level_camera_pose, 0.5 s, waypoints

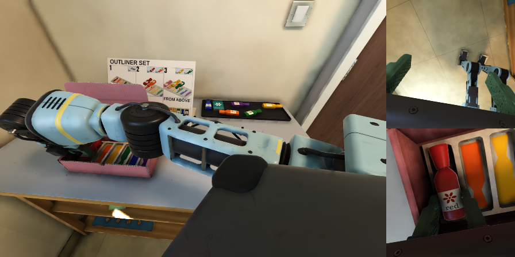R -391 395 332, 3 96 28, 100 -1 -8, 32. L -390 248 -210, 0 100 0, 62 0 78, 110. Base. Head -52 40. Camera 433, 0 64 77, 100 0 0
R402599333503596528600499492032 L403562198500600500562500578110 B500500500 E500500

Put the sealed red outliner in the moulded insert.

R402600333503596528600499492027
